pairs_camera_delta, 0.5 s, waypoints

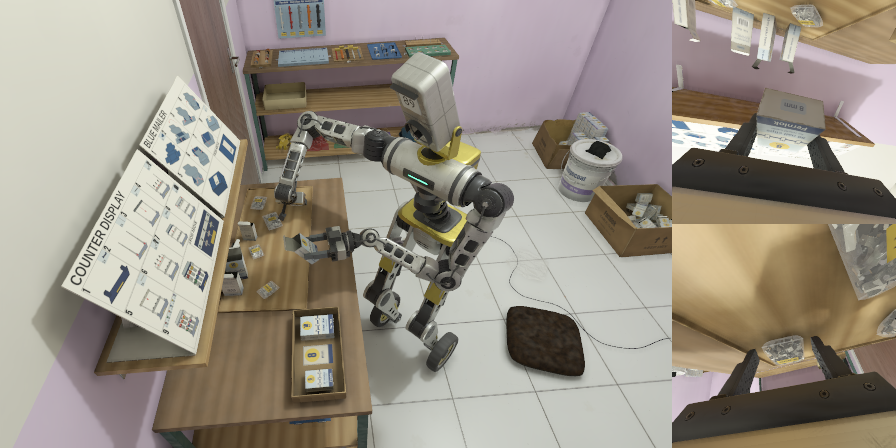R -172 -94 1660, 11 11 99, -99 -6 11, 73. L -96 78 1257, -98 16 -10, 18 68 -71, 61. Base. Camera 1104, -4 -72 -69

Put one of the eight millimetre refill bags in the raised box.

R: position x=+1 y=+1 z=+8 rotation rx=+0.1 ry=-0.2 rz=-0.6 grip=-26 | L: position x=+0 y=+0 z=+0 grip=-2 | base forward=+0 left=+0 turn_left=+0.0
